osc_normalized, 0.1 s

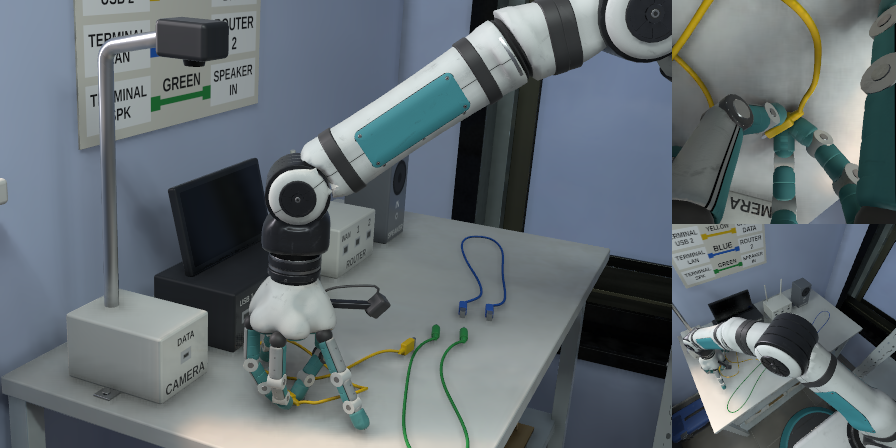R 612 342 864, 0 0 -100, 40 92 0, 7, tips 0 -11 145, 97 -31 142, 7 9 145, -7 10 146, -97 -31 141. Camera 127 1145 1376, 45 -84 -30, -87 -49 5

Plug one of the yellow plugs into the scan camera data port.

[0.002, -0.004, 0.057, 0.000, 0.000, 0.000, 1.00, 0.000, 0.000, 0.000, 0.000, 0.000, 0.000, 0.000, 0.006, 0.006, 0.000, 0.000, 0.000, 0.016, 0.004, 0.012]
